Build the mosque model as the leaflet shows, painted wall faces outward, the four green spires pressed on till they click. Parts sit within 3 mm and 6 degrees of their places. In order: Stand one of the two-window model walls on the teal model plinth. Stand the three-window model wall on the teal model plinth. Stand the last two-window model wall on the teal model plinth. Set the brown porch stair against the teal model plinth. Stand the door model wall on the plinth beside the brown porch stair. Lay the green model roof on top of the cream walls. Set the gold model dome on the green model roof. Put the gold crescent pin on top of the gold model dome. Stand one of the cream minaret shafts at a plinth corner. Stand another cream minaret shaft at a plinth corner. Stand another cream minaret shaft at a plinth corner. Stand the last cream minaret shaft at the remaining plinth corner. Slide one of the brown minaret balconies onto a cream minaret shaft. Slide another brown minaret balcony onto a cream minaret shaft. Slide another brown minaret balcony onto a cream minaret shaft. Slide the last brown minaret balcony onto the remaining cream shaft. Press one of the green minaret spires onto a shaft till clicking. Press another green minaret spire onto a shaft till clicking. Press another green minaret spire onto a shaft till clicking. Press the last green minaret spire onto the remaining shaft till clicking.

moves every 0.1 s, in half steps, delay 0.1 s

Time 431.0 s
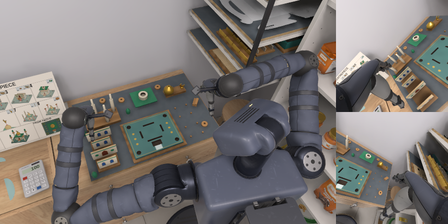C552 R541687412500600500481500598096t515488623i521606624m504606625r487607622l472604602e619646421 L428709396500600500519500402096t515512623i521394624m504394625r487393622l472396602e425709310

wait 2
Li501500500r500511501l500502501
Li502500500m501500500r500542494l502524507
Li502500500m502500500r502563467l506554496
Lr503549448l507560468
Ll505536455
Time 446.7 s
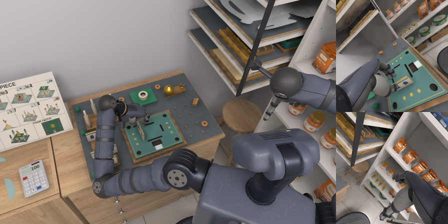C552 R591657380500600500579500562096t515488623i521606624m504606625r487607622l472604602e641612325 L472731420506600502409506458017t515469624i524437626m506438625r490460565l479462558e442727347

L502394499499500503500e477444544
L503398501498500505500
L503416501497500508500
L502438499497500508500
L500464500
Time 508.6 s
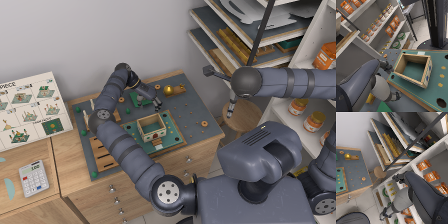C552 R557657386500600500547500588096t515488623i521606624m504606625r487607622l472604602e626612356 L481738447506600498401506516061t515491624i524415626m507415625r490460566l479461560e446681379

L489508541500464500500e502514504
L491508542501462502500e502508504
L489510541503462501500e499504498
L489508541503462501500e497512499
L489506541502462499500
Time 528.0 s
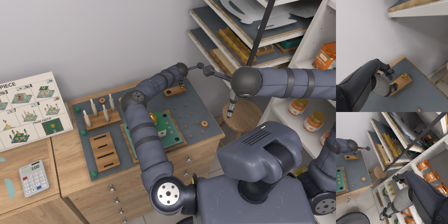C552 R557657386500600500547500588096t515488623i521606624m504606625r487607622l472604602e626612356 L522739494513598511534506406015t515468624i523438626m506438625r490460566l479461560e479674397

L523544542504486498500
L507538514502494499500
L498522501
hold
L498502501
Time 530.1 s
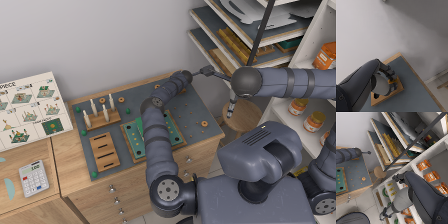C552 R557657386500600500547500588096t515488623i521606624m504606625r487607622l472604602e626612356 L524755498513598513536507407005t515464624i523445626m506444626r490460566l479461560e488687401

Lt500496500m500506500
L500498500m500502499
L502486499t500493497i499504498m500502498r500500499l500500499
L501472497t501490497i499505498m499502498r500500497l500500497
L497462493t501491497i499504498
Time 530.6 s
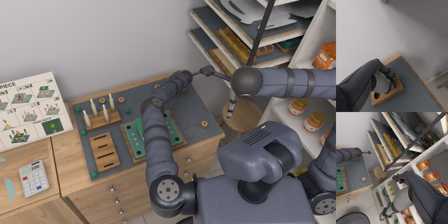C552 R557657386500600500547500588096t515488623i521606624m504606625r487607622l472604602e626612356 L524753498513598513536508407001t515463625i524448626m507446625r490460566l479461559e488685400

L490458485m500504498r500500497l501500497e473462491
L480452463r500500497e449446482
L467450440r500500497l501499498
L459450424
L456452417500498500500r500499497l500499498
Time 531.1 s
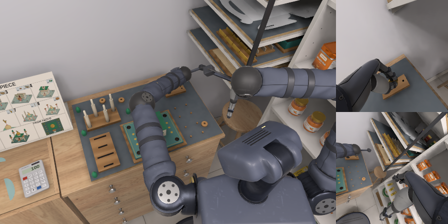C552 R557657386500600500547500588096t515488623i521606624m504606625r487607622l472604602e626612356 L518739486513598514536508407000t515462624i524448626m507447625r490460561l479460555e472672395

L453454416e418454449
L452458414497498499500e425456445
L454460413r500499499l500499499
L454462413
L452462414
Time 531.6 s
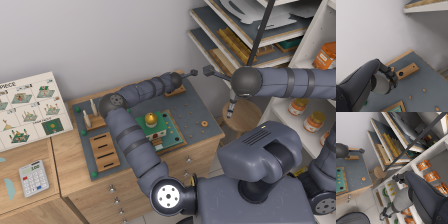C552 R557657386500600500547500588096t515488623i521606624m504606625r487607622l472604602e626612356 L505728463514598514538508408000t515462624i524448626m507447625r490459558l478459553e451662379

L452462414498498501500e437484428
L454462413e440488425
L454462413e440498420
L451462412e442508415
L451466412498498501500e448516414
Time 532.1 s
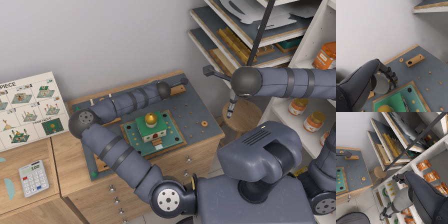C552 R557657386500600500547500588096t515488623i521606624m504606625r487607622l472604602e626612356 L493717439513598515539508408000t515462624i524448626m507447625r490458558l478458552e434661357

L457470419e455524420
L463478431e462530430
L477500458e477524458
L491520486
L498520501
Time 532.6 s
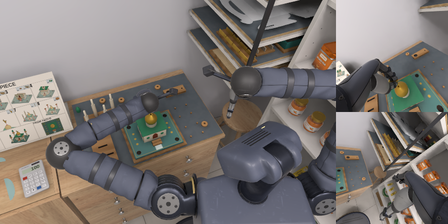C552 R557657386500600500547500588096t515488623i521606624m504606625r487607622l472604602e626612356 L485714424513598515539508408000t515462624i524448626m507447625r490458558l478458552e426667343

hold
hold
hold
hold
hold
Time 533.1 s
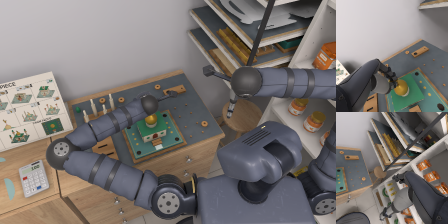C552 R557657386500600500547500588096t515488623i521606624m504606625r487607622l472604602e626612356 L485716425513598514539508408000t515462624i524448626m507447625r490458558l478458552e426667343

L500500500499498498500
L498500501498496496500
L498500501498496496500
L498502501496496497500
L498502501496496497500
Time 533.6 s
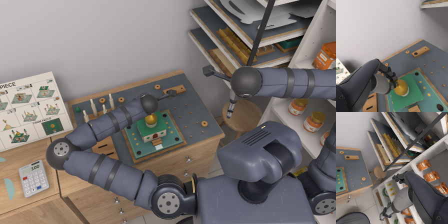C552 R557657386500600500547500588096t515488623i521606624m504606625r487607622l472604602e626612356 L485716425515598513542505409000t515462624i524448626m507447625r490458558l478458552e426667343

L498502501498496496500
L498502501499496498500
L498502501
L500504500
L500508500
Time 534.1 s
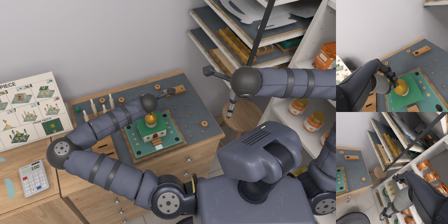C552 R557657386500600500547500588096t515488623i521606624m504606625r487607622l472604602e626612356 L484717425516598512545504411000t515462624i524448626m507447625r490458558l478458552e426667343

L500510500
L502510499
L502510499t502492498r500499499
L500512500
L500508500
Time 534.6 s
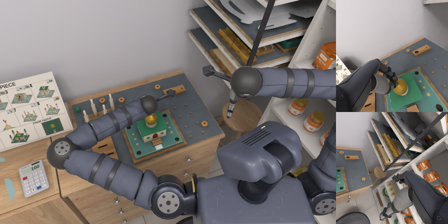C552 R557657386500600500547500588096t515488623i521606624m504606625r487607622l472604602e626612356 L484719425516598512544504410000t516462625i524448626m507447625r490458558l478458552e426668344

L500504500
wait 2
Lt501496499i500502499m499502499
Lt500501500i500501500m500501500
Lt500502500i500499500m500498500
Lt500503500i500497500m500497500
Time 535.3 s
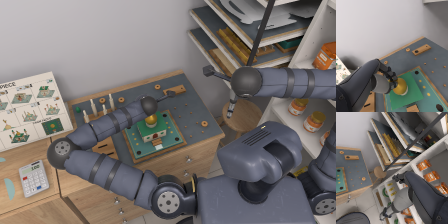C552 R557657386500600500547500588096t515488623i521606624m504606625r487607622l472604602e626612356 L484720425516598512544504410002t516464625i524447626m507446625r490458557l478458552e426669344

Lt500503500i500496500m500496500
Lt500506500i500491500m500493500r500500502l500500502
Lt500503500r500500503l500502503
Lr500500504l500501502
Lr499500503l501502503
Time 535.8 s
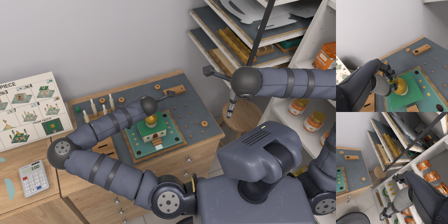C552 R557657386500600500547500588096t515488623i521606624m504606625r487607622l472604602e626612356 L484720425516598512544504410015t515469625i524438626m507438625r490458560l478460555e426669344

Lr500503504l501502503
L500490500r500502504
L500472500l500500502
L500446500t499506500i500494500m500494500r500500502
L498422501500502500500e505474491
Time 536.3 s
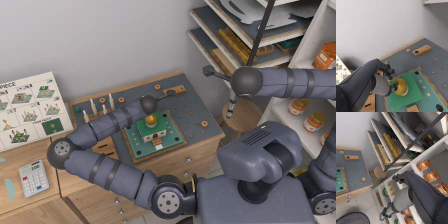C552 R557657386500600500547500588096t515488623i521606624m504606625r487607622l472604602e626612356 L484714425516598512544504411019t515470625i524436626m507436625r490460565l479461559e426667343

L486414509501508502500l500500501e503476488
L468422522499518503500e500488487
L451454532498526505500
L438498541499532507500
L433528545499536507500
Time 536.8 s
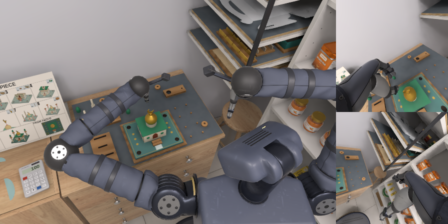C552 R557657386500600500547500588096t515488623i521606624m504606625r487607622l472604602e626612356 L474700431514599508527504404028t515475625i524431626m507432625r490460566l478461560e426666340

L431536546499536507500
L433534545500536509500
L434532543502536508500
L434534543502536508500
L432534544502536508500
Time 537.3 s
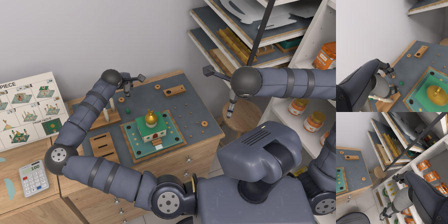C552 R557657386500600500547500588096t515488623i521606624m504606625r487607622l472604602e626612356 L458708442510599504496504400028t515475625i524431626m507432625r490460566l478461560e425671342

L433534545504538509500e510500531
L433532545504538509500
L436532542504536509500
L439536540505534506500
L452538530504524505500
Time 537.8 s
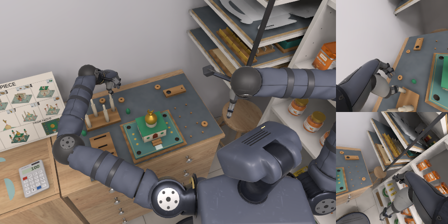C552 R557657386500600500547500588096t515488623i521606624m504606625r487607622l472604602e626612356 L439717454504600504463505407028t515475625i524431626m507432625r490460566l478461560e429673354

L476540514502512504500
L495528503
L502510499
hold
L500500500
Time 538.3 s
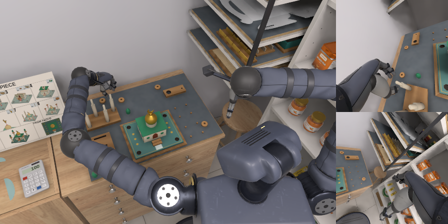C552 R557657386500600500547500588096t515488623i521606624m504606625r487607622l472604602e626612356 L434724457503600505455505411028t515475625i524431626m507432625r490460566l478461560e430676357

hold
L500510500
L500526500
L500544500501500502500
L500560500
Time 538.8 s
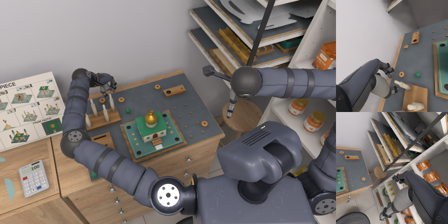C552 R557657386500600500547500588096t515488623i521606624m504606625r487607622l472604602e626612356 L434730457502600505455505411028t515475625i524431626m507432625r490460566l478461560e430678357

L500560500e500514500
L499546498
L500526500
hold
L500502500
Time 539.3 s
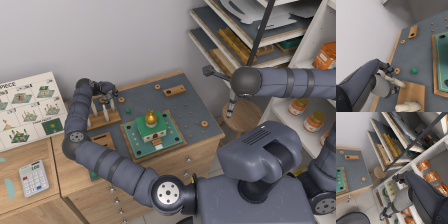C552 R557657386500600500547500588096t515488623i521606624m504606625r487607622l472604602e626612356 L434740457502600505455505411028t515475625i524431626m507432625r490460566l478461560e430681357

hold
Lt500492500i500506500m500505500
hold
Lt500493499i500507499m500505500
Lt500494499i500507499m500505500
Lt500495500m500505500
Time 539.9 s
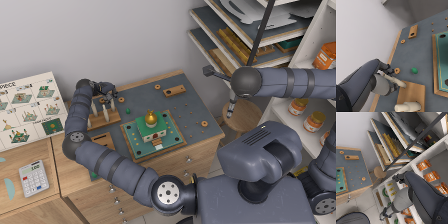C552 R557657386500600500547500588096t515488623i521606624m504606625r487607622l472604602e626612356 L434740457502600505455505411013t515466624i524439625m507438625r490460566l478461560e430681357

Lt500501500i499499500m500505500
Lt501497499i499501500m499501499
Lt502491497i499503499m499502498r500499498l501499498
Lt501490497r500500497
Li499504499m500503499r500500497l501500497
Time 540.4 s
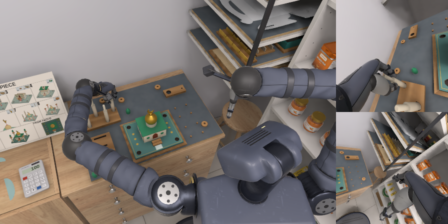C552 R557657386500600500547500588096t515488623i521606624m504606625r487607622l472604602e626612356 L434740457502600505455505411011t515465624i524440625m506440625r490459564l479461558e430681357

L502492499i499505499m500504499r500500497l500500497
L502480499r500500497
L502468499r500500497l500499498
L501458497i499505498r500500497l501499498
L512452483t500491497l500499498
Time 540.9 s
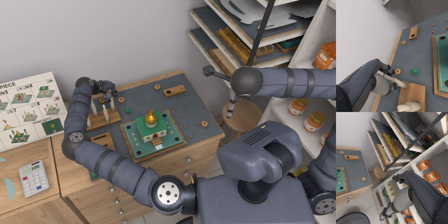C552 R557657386500600500547500588096t515488623i521606624m504606625r487607622l472604602e626612356 L434736457502600505455505411010t515465624i524440626m506440625r490460560l479460554e429679356

L529452464i499505498r500499497l500499498
L545460445l500499498
L556476431t501490497i499506498m500505498e475496434
L561492424t501489497r499499499l500499499e477502429
L560502422
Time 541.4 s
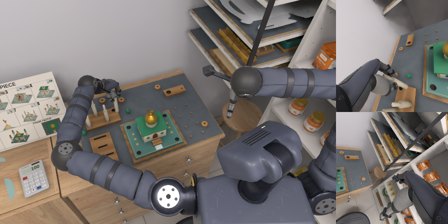C552 R557657386500600500547500588096t515488623i521606624m504606625r487607622l472604602e626612356 L445726444502600505455505411010t514465624i524440625m506440625r490459557l479459551e424677341

L554516432r500499499
L544530448r500499499
L526536467
L511534486
L503524496
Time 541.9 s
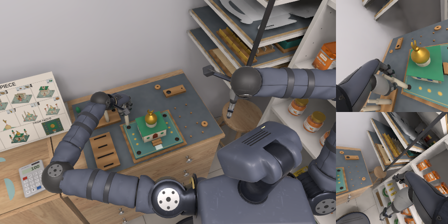C552 R557657386500600500547500588096t515488623i521606624m504606625r487607622l472604602e626612356 L456732430502600505455505411010t514465624i524440625m506440625r490458556l478458551e421682331

L500512500
hold
hold
hold
hold
L500500500502500499500
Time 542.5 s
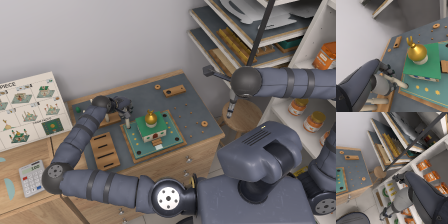C552 R557657386500600500547500588096t515488623i521606624m504606625r487607622l472604602e626612356 L456735430502600505455505411010t514465624i524440625m506440625r490457556l478458551e421683331

L502504499504500498500
L502508499504500498500
L500512500
L500512500
L500512500
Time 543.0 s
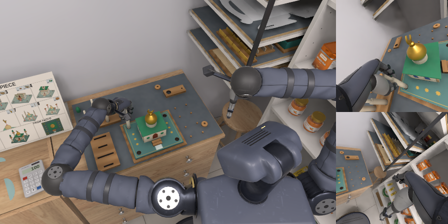C552 R557657386500600500547500588096t515488623i521606624m504606625r487607622l472604602e626612356 L456737430503600507455508411010t514465624i524440625m506440625r490457556l478458551e421683330

L499510498
L499510498
L502508499
hold
hold
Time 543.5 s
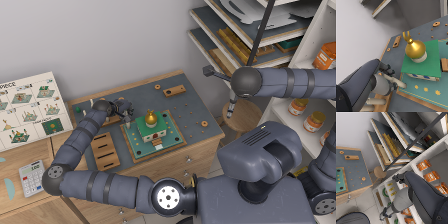C552 R557657386500600500547500588096t515488623i521606624m504606625r487607622l472604602e626612356 L456739430503600507455508411010t514466624i524440625m506440625r490457556l478458551e421684330

Lt501490497
Lt501496499i500503499m500502499
Lt500501500i500499500m500499500
Lt500502500i500498500m500498500
Lt500503500i500497500m500497500
Lt500503500i500496500m500496500
Lt500508500i500493500m500493500r500502502l500501501
Lt501507500r500502506l501502505
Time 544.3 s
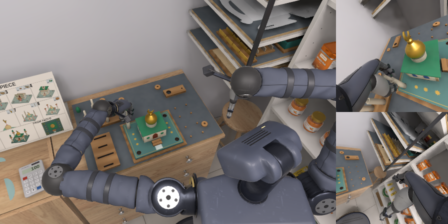C552 R557657386500600500547500588096t515488623i521606624m504606625r487607622l472604602e626612356 L456739430503600507455508411021t514471624i524435625m506434625r490458556l478458551e421684330

Ll500501503
Ll500501505
Li500499500r500500502l500501504
L500486500r500500502
L500466500r500500502l501501502
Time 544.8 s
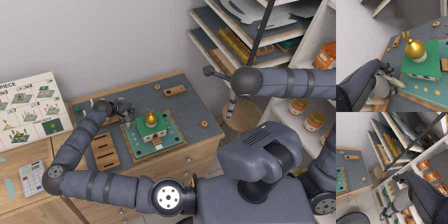C552 R557657386500600500547500588096t515488623i521606624m504606625r487607622l472604602e626612356 L456737430503600507455508411030t515476624i524431625m506431625r490460563l478461558e421684330

L500442500r500500502
L500426500t500499500i500501500m500501500r500500502
L481422507t500496500m500502500
L457426516t500499500m500501500r500500501
L432452528498500501500
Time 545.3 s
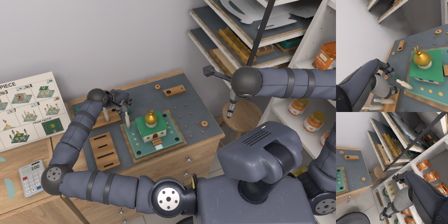C552 R557657386500600500547500588096t515488623i521606624m504606625r487607622l472604602e626612356 L450718432503600507455508411027t515474624i524432625m506432625r490460566l479461559e421681331

L413486535496500502500m500499500e508476530
L406508536e507480534
L413514535498500501500
L441528521
L474532510
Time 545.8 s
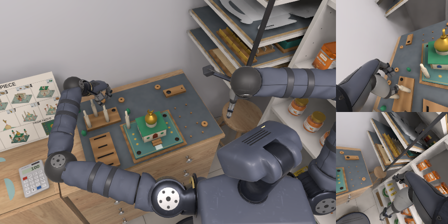C552 R557657386500600500547500588096t515488623i521606624m504606625r487607622l472604602e626612356 L430721440503600505455505411028t515475624i524432625m506431625r490460566l479461559e423678339

L495524503
hold
L501502497
hold
L500500500
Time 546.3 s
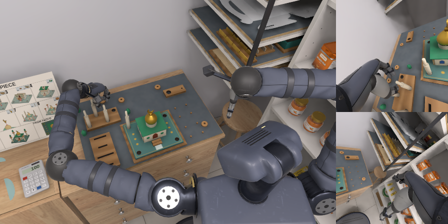C552 R557657386500600500547500588096t515488623i521606624m504606625r487607622l472604602e626612356 L429724440502600505455505411028t515475624i524432625m506431625r490460566l479461559e423679339

L500512500
L502532499
L502550499
L500560500
L500556500
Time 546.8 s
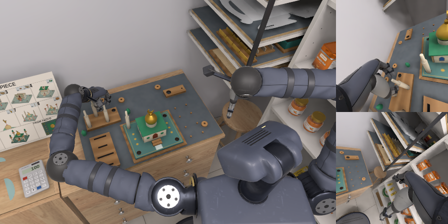C552 R557657386500600500547500588096t515488623i521606624m504606625r487607622l472604602e626612356 L429734440502600505455505411028t515475624i524432625m506431625r490460566l479461559e423681339

L500544500
L502524499
L502508499
hold
Lt500499500i500501500m500502500
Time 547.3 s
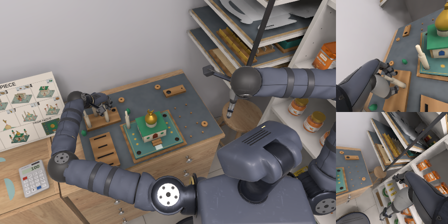C552 R557657386500600500547500588096t515488623i521606624m504606625r487607622l472604602e626612356 L430740440502600505455505411028t515474624i524432625m506432625r490460566l479461559e423682340

Lt500495500i500505500m500505500
Lm500505500
Lt500496500i500505500m500505500
Lt500496500i500505500m500505500
Lt500496500i500505500m500505500
Lt500496500i500505500m500505500
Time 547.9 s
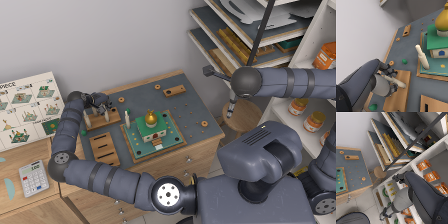C552 R557657386500600500547500588096t515488623i521606624m504606625r487607622l472604602e626612356 L429740440502600505455505411014t515468624i524439625m506439625r490460566l479461559e423682340

Lt500501500i500505500m500501500
Lt500498499i499501499m500502499
Lt501492498i499502499m500503498r500500499
Lt501487497i499503499m500505498r500500497l500500498
Li499504499l501500497
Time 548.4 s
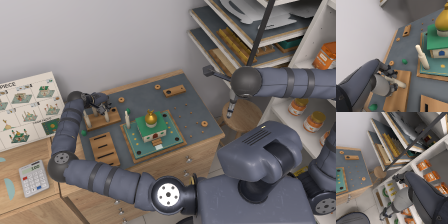C552 R557657386500600500547500588096t515488623i521606624m504606625r487607622l472604602e626612356 L429740440502600505455505411011t515467624i524441626m506441625r490460565l479461559e423682340

Li499505498r500500497
L500490500m499506497r500500497l501499497
L500476500r500500497
L502462499r500500497l500500498
L505452502r500499497l500500498
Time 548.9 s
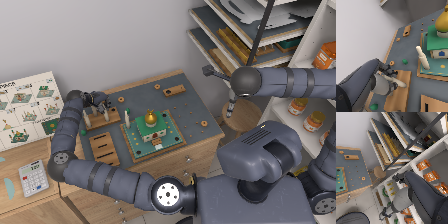C552 R557657386500600500547500588096t515488623i521606624m504606625r487607622l472604602e626612356 L429736440502600505455505411010t515466624i524442625m506441625r490460560l479461554e423682339

L523442511t500489497l500500498e504478509
L549440523r500499498l500499498
L572454534
L587480543
L593498542r499499499l500499499
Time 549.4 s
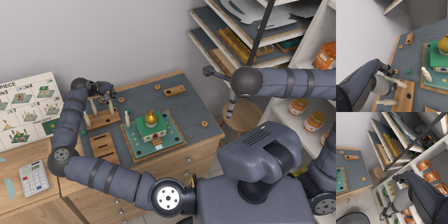C552 R557657386500600500547500588096t515488623i521606624m504606625r487607622l472604602e626612356 L441724446502600505455505411010t515466625i524442625m506441625r490459557l479460552e425676346

L598508537e522476545
L600510528
L602510518t500489496r500499499l500499500
L605512505
L604510495e520478528
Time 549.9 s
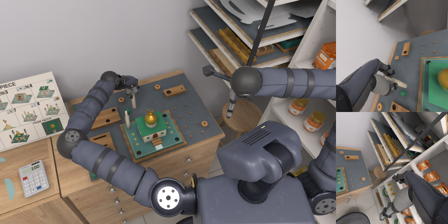C552 R557657386500600500547500588096t515488623i521606624m504606625r487607622l472604602e626612356 L468726454502600505455505411010t515466624i524442625m506441625r490458556l478458551e431671357

L602510487e521474525
L601510480e522480527
L596514478e517496527
L586516481
L556524487
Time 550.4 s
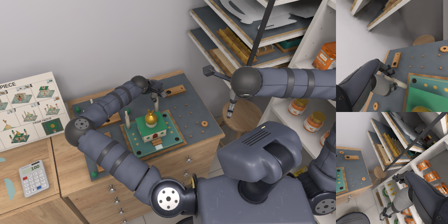C552 R557657386500600500547500588096t515488623i521606624m504606625r487607622l472604602e626612356 L495729450502600505455505411010t515466624i524442625m506441625r490457556l478458551e436667364

L523530493
L504524498
hold
hold
hold
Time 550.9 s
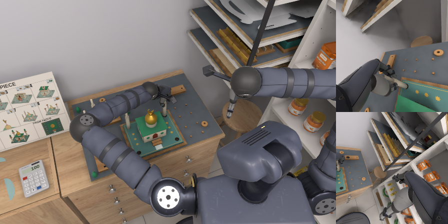C552 R557657386500600500547500588096t515488623i521606624m504606625r487607622l472604602e626612356 L500734449502600505455505411010t515466624i524442625m506441625r490457556l478458551e437668366

hold
L502502499
L502506499
L504510500
L503512501
